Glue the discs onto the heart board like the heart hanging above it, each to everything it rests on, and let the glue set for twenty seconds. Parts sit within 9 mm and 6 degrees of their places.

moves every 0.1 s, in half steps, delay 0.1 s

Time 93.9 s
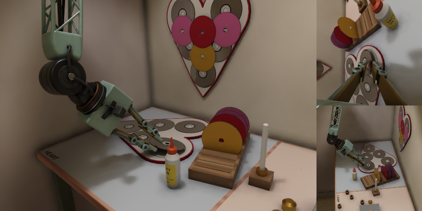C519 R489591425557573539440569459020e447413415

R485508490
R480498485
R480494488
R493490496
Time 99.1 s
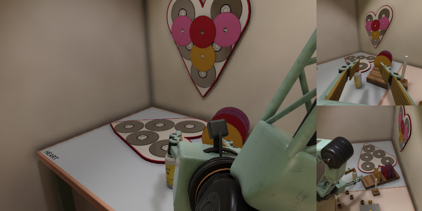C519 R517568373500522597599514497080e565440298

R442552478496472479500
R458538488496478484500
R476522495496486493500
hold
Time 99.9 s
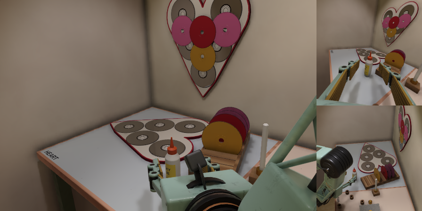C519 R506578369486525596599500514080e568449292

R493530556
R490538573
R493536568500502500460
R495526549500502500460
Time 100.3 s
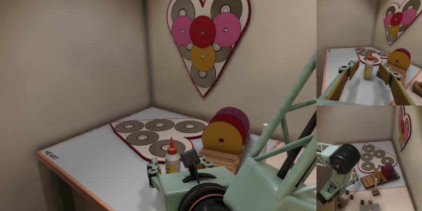C519 R504584380485526596599500515080e568454307

R497516528500502500460
R498506510499502499460
R500502503499502499462
hold
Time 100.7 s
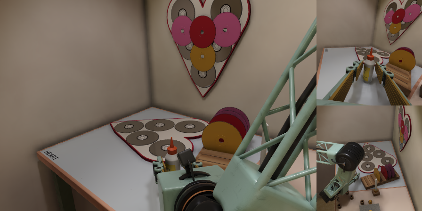C519 R504586385486526596599500515043e566459317

hold
hold
hold
R500484500
R500468500499500499500
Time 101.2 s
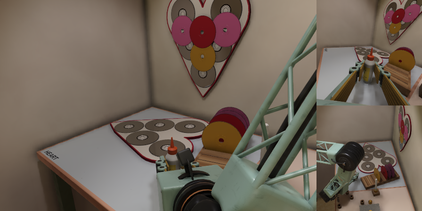C519 R504586385486526596599500514035e566458317

R494458506493496487500
R488456514488492473500
R488460522484490466500
R495464530481492466500
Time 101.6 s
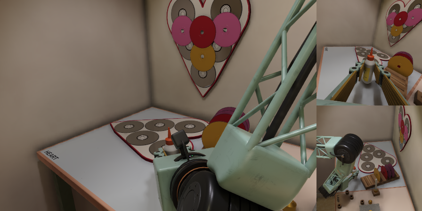C519 R503579386487531594598491517035e562445320

R504476538481492466500
R509486544482492464500
R510494545484492466500
R512498547482492464500
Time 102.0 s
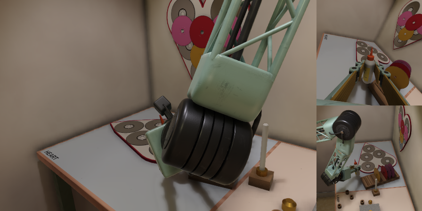C519 R503574394490546588592470526035e548423334

R509500547482492464500
R508502545479494464500
R506504544479494464500
R502504542481494463500
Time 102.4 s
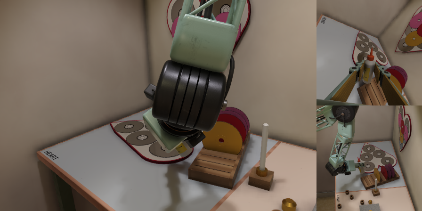C519 R505574403497558582580453536035e533410349

R501502541482494464500
R496502540482494464500
R495502538481494463500
R495504535481494463500
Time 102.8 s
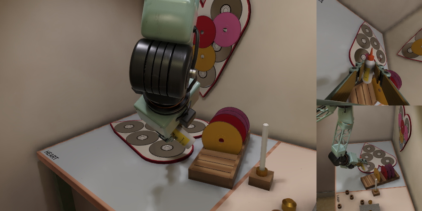C519 R506575412508567574564440548035e516402363

R492504532481494463500
R492504530481494463500
R494504528481494463500
R497506525481494463500
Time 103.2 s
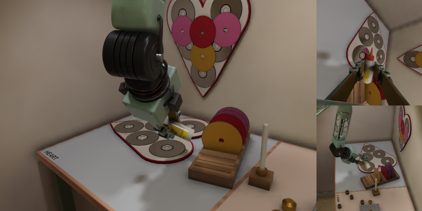C519 R504575419521572566544433559035e499398377

R500508525482494464500
R501508524481494463500
R504508524481494463500
R504508524481494463500
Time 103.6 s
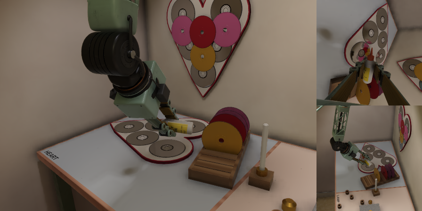C519 R504577424535573559523432570035e483398389

R505510523481492463500
R505512523482492461500
R507512521484494463500
R508512523484494463500
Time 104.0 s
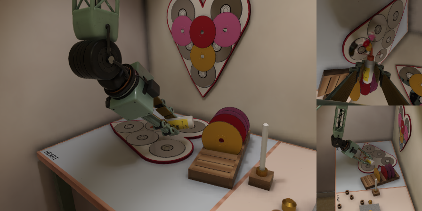C519 R505578429550569552502439579035e470403400

R508512520482494461500
R508514520482492461500
R508516520482492461500
R508518520484494463500
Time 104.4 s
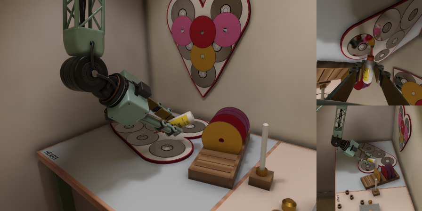C519 R507581433563561548483451586035e460412410

R507516516486494469500
R504514510491496476500
R503508506495498486500
hold
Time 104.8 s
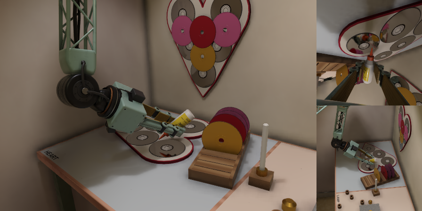C519 R508584436573552545470465589035e452424419

hold
hold
R501512499
R501522499
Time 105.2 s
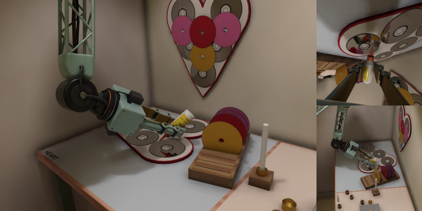C519 R508584437574550545469467589035e451426421

R500522500
R499514499
hold
hold
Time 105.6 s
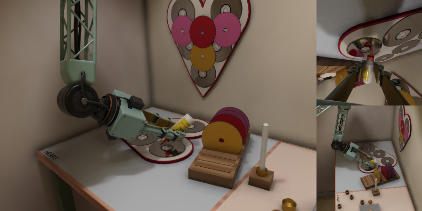C519 R508588436574550545469467589035e452430422

hold
hold
R501502501
hold
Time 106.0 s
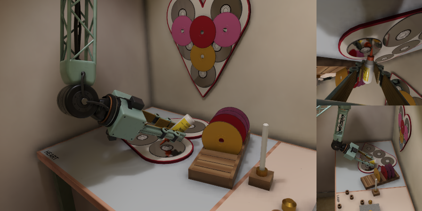C519 R508588436574550545469467589035e452430422

R500500500
hold
hold
R497492503
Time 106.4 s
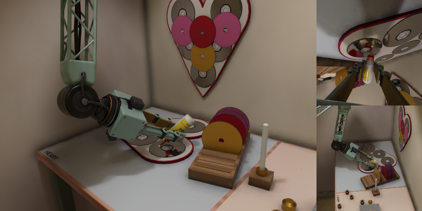C519 R508588436574550545469467589035e452430422

R493484507
R477482522
R461488537
R451498547
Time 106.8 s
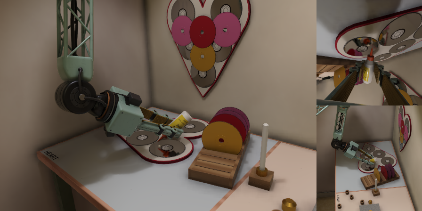C519 R505586440574550545468467589035e449427422

R452506546
R470510532
R486512514
R497510503
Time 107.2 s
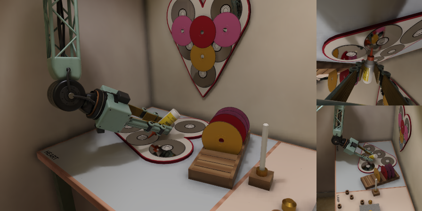C519 R497587447575550544469468589035e437427424

R500508500
hold
hold
hold
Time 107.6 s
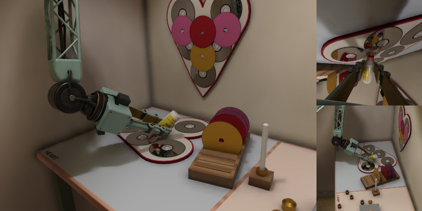C519 R497588447574550545469467589035e437429425

hold
R499502501
hold
hold
hold
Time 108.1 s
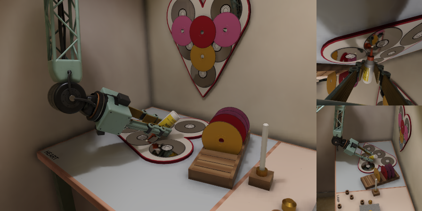C519 R497589448574550545469467589035e437429425

R499490501
R497482508
R491480534
R485488559
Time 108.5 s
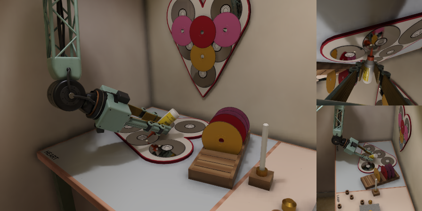C519 R497586449574550545468467589035e437427424

R480498572
R480504569
R486510546
R493512521
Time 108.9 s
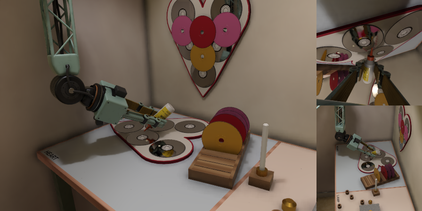C519 R493586463575550543470468590035e430425425

R499510504
R500508500
hold
hold
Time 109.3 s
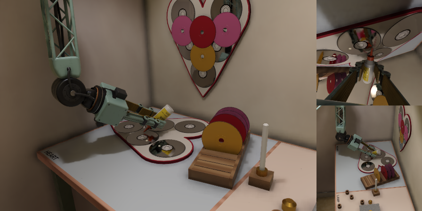C519 R493588464574550545469467589035e430428426

hold
hold
R500502500
hold
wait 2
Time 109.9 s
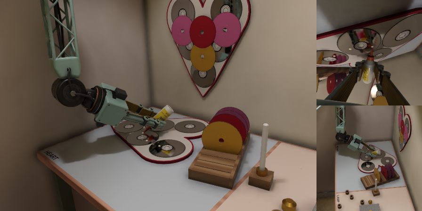C519 R493589464574550545469467589035e430428426

R499490501
R494482508
R484480527
R474486548
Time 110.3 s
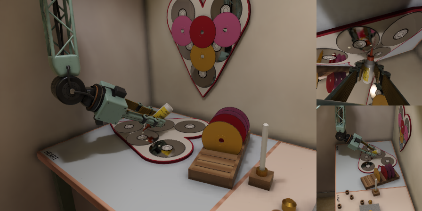C519 R492586465574550545468467589035e429426425

R465496559
R465506556
R477512539
R490512518
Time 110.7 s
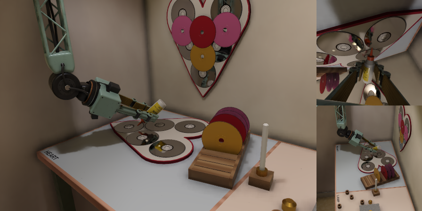C519 R485586476575550544470468590035e422426426

R499510504
R501508499
R501504499
hold
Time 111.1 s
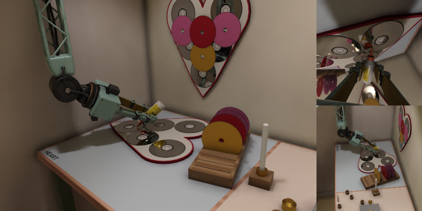C519 R485588478574550545469467589035e421429427

hold
R503492500
R510484499
R533482499
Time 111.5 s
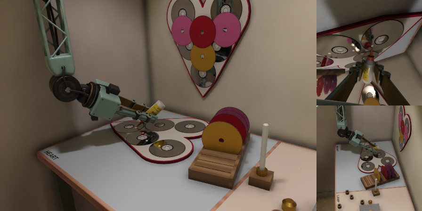C519 R485587478574550545468467589035e422428427

R555486500
R568498501
R565506501
R542512501
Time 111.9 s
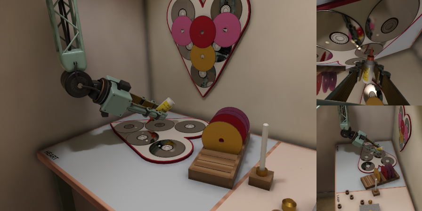C519 R496586478574551544469467589035e430426425

R520514500
R503510500
R500508500
hold
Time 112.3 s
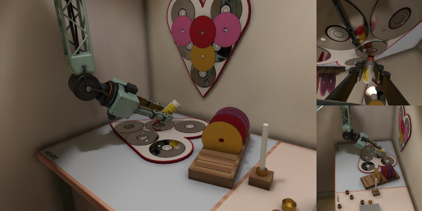C519 R500588478574550545469467589035e436428425

hold
hold
R503490500
R510482502
R535482508
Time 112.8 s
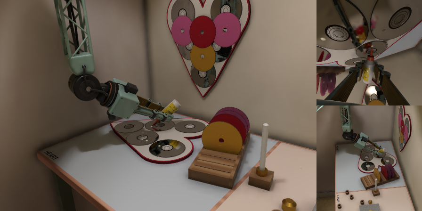C519 R501587478574550545468467589035e436428425

R559488515
R573498518
R569504517
R545512512
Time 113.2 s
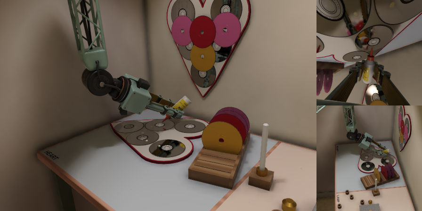C519 R513586481574550544469467589035e444427423

R521514505
R503510500
R500508500
hold
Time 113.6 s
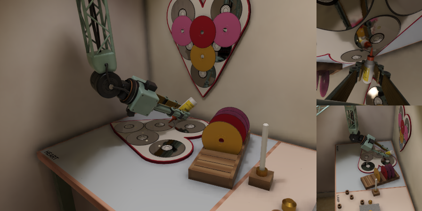C519 R517588482574550545469467589035e449429423

hold
hold
R501492499
R510484496503500500500
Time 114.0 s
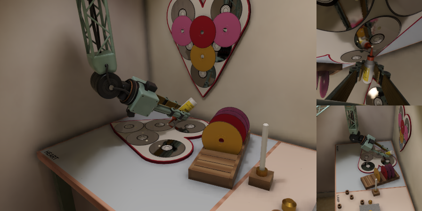C519 R517588482574550545469467589035e449430423

R530480485510504499500
R553486474518506499500
R564498469523508498500
R561508469523508495500
